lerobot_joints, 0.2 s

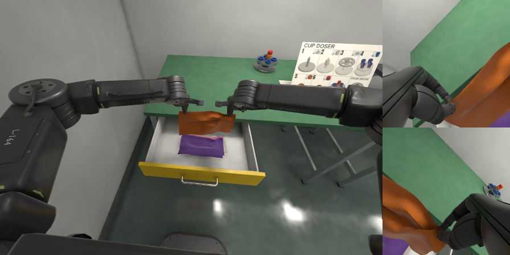R joints 96 35 -108 101 -126 62 -101, 584 -112 995, 0 0 -100, 100 0 0, 0, tips 13 35 103, 13 48 105, 6 38 53, -8 36 47, -18 35 43. L joints 88 31 -97 98 51 -70 76, 584 73 996, -1 0 -100, -100 1 1, 0, tips 13 -34 103, 14 -46 104, 6 -38 52, -8 -36 47, -18 -35 43. Torso joints 773. Base. Head 5 50. Camera 132 7 1439, 64 6 -77, 9 -100 0
{"right_j1.pos": 95.5, "right_j2.pos": 35.3, "right_j3.pos": -108.1, "right_j4.pos": 100.6, "right_j5.pos": -126.1, "right_j6.pos": 62.4, "right_j7.pos": -101.0, "right_grip.pos": 0, "right_thumb_x.pos": 13.3, "right_thumb_y.pos": 35.2, "right_thumb_z.pos": 103.2, "right_index_x.pos": 13.4, "right_index_y.pos": 47.9, "right_index_z.pos": 104.7, "right_middle_x.pos": 5.6, "right_middle_y.pos": 37.9, "right_middle_z.pos": 52.5, "right_ring_x.pos": -8.2, "right_ring_y.pos": 35.6, "right_ring_z.pos": 47.0, "right_little_x.pos": -18.3, "right_little_y.pos": 35.0, "right_little_z.pos": 42.9, "left_j1.pos": 87.6, "left_j2.pos": 30.7, "left_j3.pos": -97.4, "left_j4.pos": 98.0, "left_j5.pos": 50.7, "left_j6.pos": -69.7, "left_j7.pos": 76.3, "left_grip.pos": 0, "left_thumb_x.pos": 13.5, "left_thumb_y.pos": -34.4, "left_thumb_z.pos": 102.7, "left_index_x.pos": 13.8, "left_index_y.pos": -46.1, "left_index_z.pos": 103.9, "left_middle_x.pos": 5.7, "left_middle_y.pos": -37.8, "left_middle_z.pos": 52.3, "left_ring_x.pos": -8.4, "left_ring_y.pos": -36.3, "left_ring_z.pos": 46.8, "left_little_x.pos": -18.4, "left_little_y.pos": -35.3, "left_little_z.pos": 43.2, "t1.pos": 773.4, "forward.pos": 0.0, "left.pos": 0.0, "turn_left.pos": 0.0, "pan.pos": 5.0, "tilt.pos": 50.0}

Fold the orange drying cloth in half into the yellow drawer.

{"right_j1.pos": 93.8, "right_j2.pos": 32.7, "right_j3.pos": -108.2, "right_j4.pos": 94.6, "right_j5.pos": -125.9, "right_j6.pos": 59.8, "right_j7.pos": -103.1, "right_grip.pos": 0, "right_thumb_x.pos": 14.8, "right_thumb_y.pos": 46.2, "right_thumb_z.pos": 98.3, "right_index_x.pos": 15.8, "right_index_y.pos": 36.2, "right_index_z.pos": 100.2, "right_middle_x.pos": 5.6, "right_middle_y.pos": 38.0, "right_middle_z.pos": 52.4, "right_ring_x.pos": -8.3, "right_ring_y.pos": 35.0, "right_ring_z.pos": 47.6, "right_little_x.pos": -17.9, "right_little_y.pos": 34.3, "right_little_z.pos": 43.1, "left_j1.pos": 86.3, "left_j2.pos": 29.1, "left_j3.pos": -97.4, "left_j4.pos": 92.4, "left_j5.pos": 50.5, "left_j6.pos": -66.7, "left_j7.pos": 73.6, "left_grip.pos": 0, "left_thumb_x.pos": 13.9, "left_thumb_y.pos": -43.9, "left_thumb_z.pos": 98.8, "left_index_x.pos": 15.8, "left_index_y.pos": -36.8, "left_index_z.pos": 100.4, "left_middle_x.pos": 5.6, "left_middle_y.pos": -37.4, "left_middle_z.pos": 52.8, "left_ring_x.pos": -8.5, "left_ring_y.pos": -36.0, "left_ring_z.pos": 46.9, "left_little_x.pos": -18.1, "left_little_y.pos": -35.3, "left_little_z.pos": 43.2, "t1.pos": 773.4, "forward.pos": 0.1, "left.pos": 0.0, "turn_left.pos": 0.0, "pan.pos": 5.1, "tilt.pos": 50.0}
